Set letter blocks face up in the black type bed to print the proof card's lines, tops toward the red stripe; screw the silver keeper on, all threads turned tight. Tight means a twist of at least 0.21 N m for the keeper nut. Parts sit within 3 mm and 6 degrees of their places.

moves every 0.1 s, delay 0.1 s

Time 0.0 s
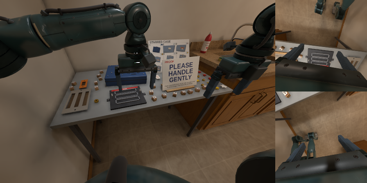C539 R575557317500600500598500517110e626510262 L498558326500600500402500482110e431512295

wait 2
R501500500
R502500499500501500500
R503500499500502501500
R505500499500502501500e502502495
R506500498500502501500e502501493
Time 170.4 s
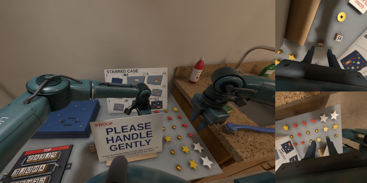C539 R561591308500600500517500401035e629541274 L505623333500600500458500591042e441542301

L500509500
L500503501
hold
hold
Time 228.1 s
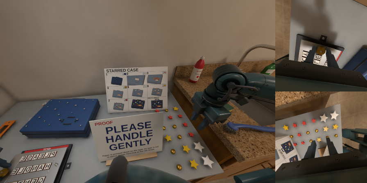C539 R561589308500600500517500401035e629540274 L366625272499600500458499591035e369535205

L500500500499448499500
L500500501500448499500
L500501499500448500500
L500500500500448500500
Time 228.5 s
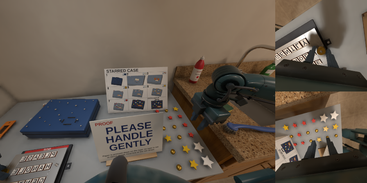C539 R561590308500600500517500401035e629540274 L366626272500600500410500543035e369536205

L500500500500448499500
L500500500499460499500
L500500500499480500500
hold
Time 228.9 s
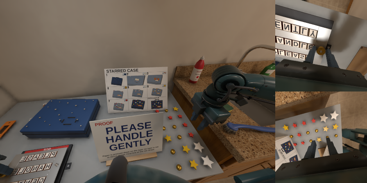C539 R561590308500600500517500401035e629540274 L366625272500600500402500480035e369536205

hold
L500500500500501500479
hold
hold
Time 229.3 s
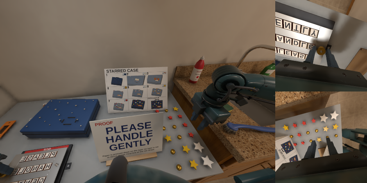C539 R561590308500600500517500401035e629540274 L366626272500600499402500479029e369536205

hold
L500500500501503500500
L500500500501521500500
L500500500500541500500
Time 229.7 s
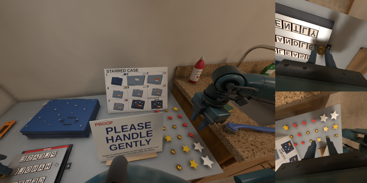C539 R561590308500600500517500401035e629540274 L366626272500600500401500484025e369536205

L500500500500550500500
L500500500500551501500
L500500500501551501500
L500500500501551501500
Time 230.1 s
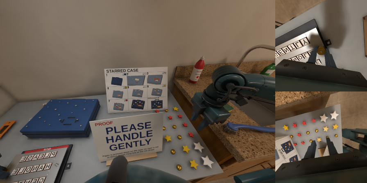C539 R561590308500600500517500401035e629540274 L366626272500600500416500555025e369536206

L500500500501552501500e500503498
L500500500501552501500
L500500500501551501500
L500500500501551501500
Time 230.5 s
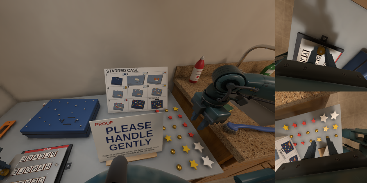C539 R561589308500600500517500401035e629540274 L366625272500600499479501598025e369536205

L500500500501551501500
L500500500501551500500
L500500500501552500500
L500500500501551500500
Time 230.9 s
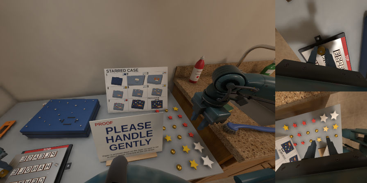C539 R561589308500600500517500401035e629540274 L366625272500600499561501579025e369536206

L500500500501544500500
L500500500501534500500
L500500500501520500500
hold
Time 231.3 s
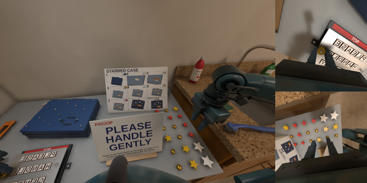C539 R561589308500600500517500401035e629540274 L366626272500600500591501541025e369536206

hold
hold
L500500500501500500513
hold
hold
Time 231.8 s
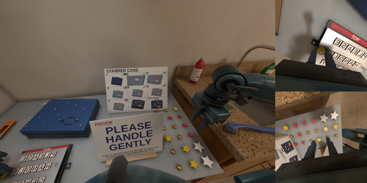C539 R561589308500600500517500401035e629540274 L366626272500600500592500538026e369536205

hold
hold
hold
L500490500
L500482500
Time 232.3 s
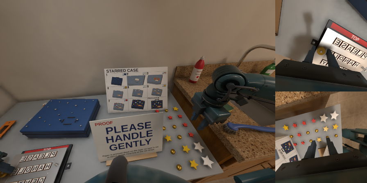C539 R561589308500600500517500401035e629540274 L366626272500600500592500538038e369535205

L500482500
L500487500
hold
L500499500
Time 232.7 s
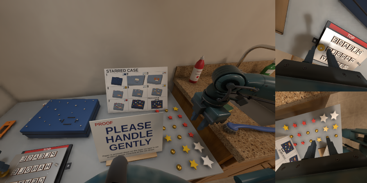C539 R561589308500600500517500401035e629540274 L366618272500600501592500539038e370533203

L500500500
hold
Le500504499
hold
Le500507496
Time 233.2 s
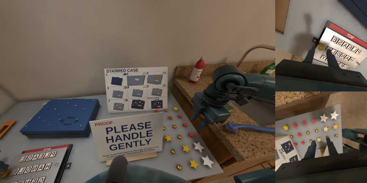C539 R561589308500600500517500401035e629540274 L366618272500600500592500539038e370534203

hold
Le500509497
L499500500
Re500501501 Le500510497
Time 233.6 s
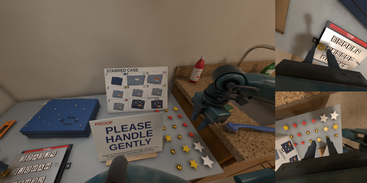C539 R561589308500600500517500401035e629540274 L367618272500600500592500539038e370536201

hold
hold
hold
hold
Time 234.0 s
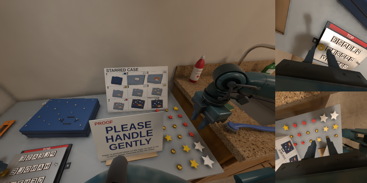C539 R561588308500600500517500401035e628540274 L366617272500600501592500539038e370538201

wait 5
L511497508500500500503
L525494518
L538492529
L547490535
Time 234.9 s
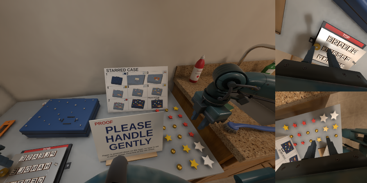C539 R561588308500600500517500401035e628540274 L373615277500600501592500539041e369540207

L552489536
L554490535
L555491535
L557491534499500500500e505509558
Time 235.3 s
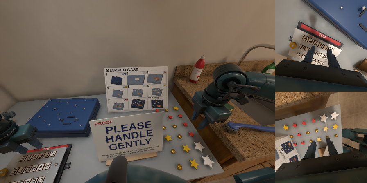C539 R561588308500600500517500401035e629540274 L396611294499600501592500539041e367545228

L558491532e511506561
L558492530
L559494528500498499500
L560495527500494499500
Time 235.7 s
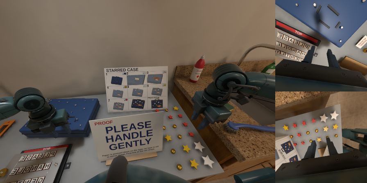C539 R561588308500600500517500401035e628540274 L421607308499600500592501539041e374548255

L560495526500487500500
L561496526500481500500e539503553
L561500525500476499500e544503549
L560506524500473499500
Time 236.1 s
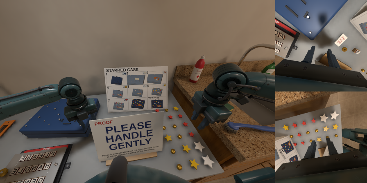C539 R561588308500600500517500401035e628540274 L448606320499600499581501559041e390550278

L557516522500473500500
L551525520500475500500
L536533515501481500500
L520535509501487499500
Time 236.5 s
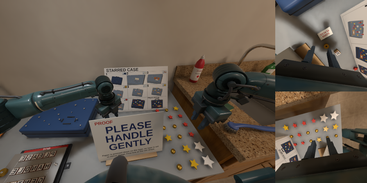C539 R561588308500600500517500401035e628540274 L469612329499600499556501583041e406555290

L508529504501493499500
L502521501500497500500
L500511500500499500500
hold
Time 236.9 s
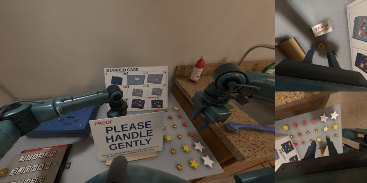C539 R561588308500600500517500401035e629540274 L474625331499600499545501589041e412562291

hold
L500500501
hold
L500500500
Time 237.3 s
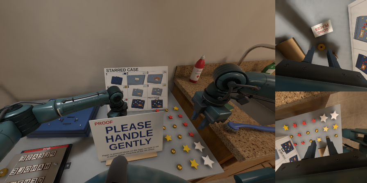C539 R561588308500600500517500401035e629540274 L474625332500600499545501589041e412562291

hold
hold
L500502500500495500500
L501503499500491500500
L501506499
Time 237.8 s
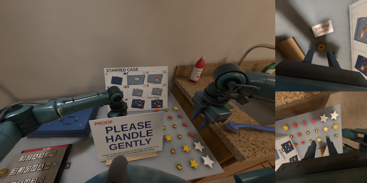C539 R561588308500600500517500401035e629540274 L475626331500600500539501592041e412563291

L501508500
L500512500
L500515500e501504499
L500514500e501503499
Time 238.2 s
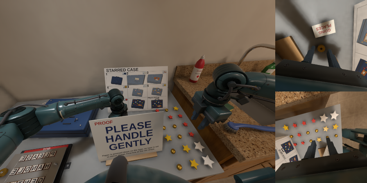C539 R561588308500600500517500401035e628540274 L475630331500600499538501592041e413564291

L500509500
L500505500
L500503500
hold
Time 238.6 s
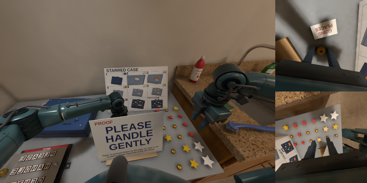C539 R561588308500600500517500401035e628540274 L475634331500600500538501592041e413566291

L500500500500499500500
L500500500500499500460
hold
hold
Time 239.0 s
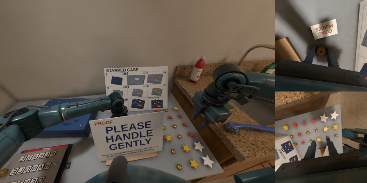C539 R561588308500600500517500401035e628540274 L475634331500600500537500593033e413566291

hold
hold
hold
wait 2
L500485500
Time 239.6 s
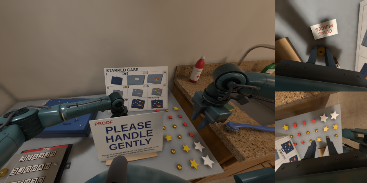C539 R561588308500600500517500401035e628540274 L475634331500600500537500593025e413566290

L499469500500498500500
L497455500500484500500
L494449498500468500500
L487450498500457500500e485479498
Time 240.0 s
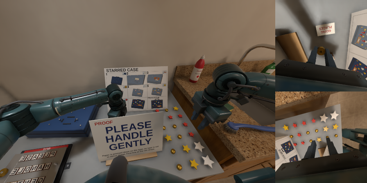C539 R561588308500600500517500401035e628540274 L474619331500600500521500598025e411561291

L480457497499453500500
L471471496499450500500
L463484495499449500500
L460493493499448500500
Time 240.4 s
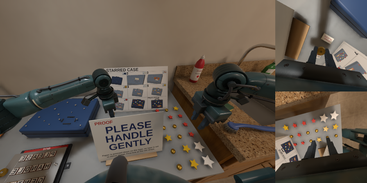C539 R561588308500600500517500401035e628540274 L461602329500600500443500582025e400554286

L462497490499447500500e471498478
L465498484499447500500
L469497479499447500500
L473497474499446500500
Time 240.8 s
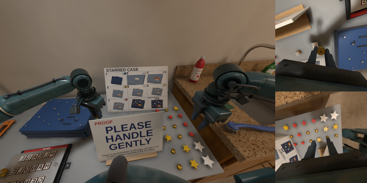C539 R561588308500600500517500401035e628540274 L448601324500600500404500526025e391554278

L476497471499447500500
L477499469499447500500
L477500469499447500500
L476502469499447500500e480496466
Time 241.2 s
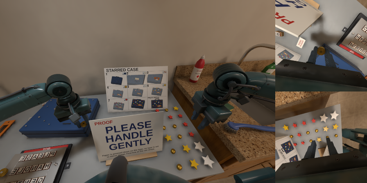C539 R561588308500600500517500401035e629540274 L437600311500600500414500449025e380555266

L475503468499447500500e480494462
L475505467499447500500e481494458
L474506467499448500500e483492455
L472509466500451500500
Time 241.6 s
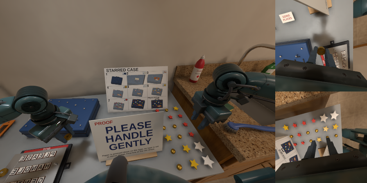C539 R561588308500600500517500401035e629540274 L427602296500600500477500403025e372553249

L473513466500454500500
L477516471499462500500
L482519478499471500500
L490519487500481500500
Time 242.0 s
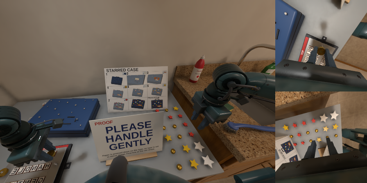C539 R561588308500600500517500401035e629540275 L416608283500600500538500408025e367548228

L496516495500490500500
L499509499
L499503500500499500500
hold
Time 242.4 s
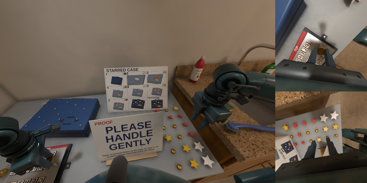C539 R561588308500600500517500401035e629540274 L414614280500600500551500414025e367547223

L500500500
hold
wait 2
L500505500
L500510501
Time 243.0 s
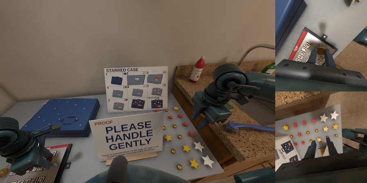C539 R561588308500600500517500401035e628540274 L414614280500600500551500414025e367547223

L501512501
L501510501
L500508501
L500506500
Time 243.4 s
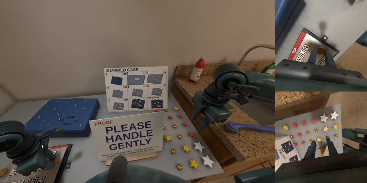C539 R561588308500600500517500401035e629540274 L414619280500600500551500414025e367548224

L500504500
L500502500
L500502500
L500503500
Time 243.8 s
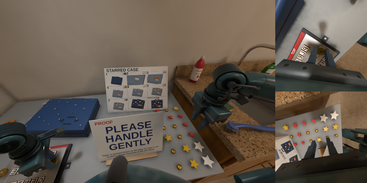C539 R561588308500600500517500401035e628540274 L414620280500600500551500414025e367549224

L500503500
L500503500
hold
hold
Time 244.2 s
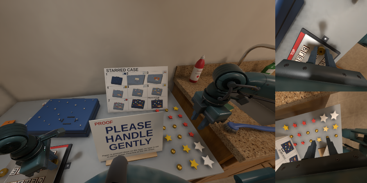C539 R561588308500600500517500401035e629540274 L414622280500600500551500414025e367549224

hold
L500502500
L500504500
L500504500
L500503500
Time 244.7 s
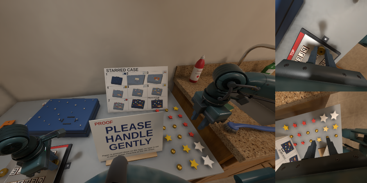C539 R561588308500600500517500401035e629540274 L414623280500600500551500414025e367550225

L500502500
L500502500500504500500
L500502500500523500500
L500502500500544500500
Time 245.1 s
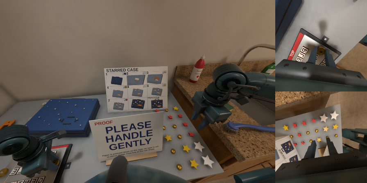C539 R561588308500600500517500401035e628540275 L414623280500600500545500411025e367550225

L500502500501554500500
L500502500501557500500
L500502500500557500500
L500502500500557500500
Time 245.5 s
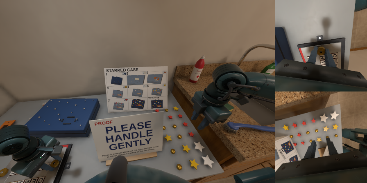C539 R561588308500600500517500401035e628540274 L414623280500600500467500405025e367550225

L500502500501557500500
L500502500501557500500
L499502500500556500500e500498502
L499502500500556500500
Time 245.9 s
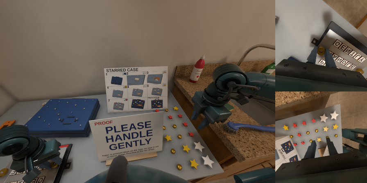C539 R561588308500600500517500401035e628540275 L414623280500600500408500462025e367550225

L499502501500557500500
L499502501500557500500
L500502501501556500500
L500502501501556500500
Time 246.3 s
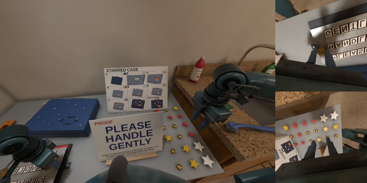C539 R561588308500600500517500401035e628540275 L414623280500600499410500543025e367549225

L500502501501557500500
L500502501501557500500
L500502501501557500500
L500502501501557500500e500498501
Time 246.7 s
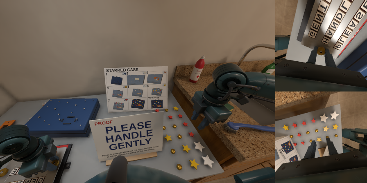C539 R561588308500600500517500401035e628540275 L414623280499600499472500596025e367549225

L500502501501557500500
L500502501501557500500
L500502501501557500500
L500502501501556500500
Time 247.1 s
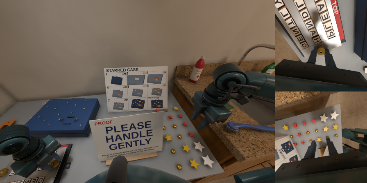C539 R561588308500600500517500401035e628540275 L414623280499600500562501578025e367549225

L500502501501556499500
L500502501501557499500
L501502501501557500500
L500502500501555500500
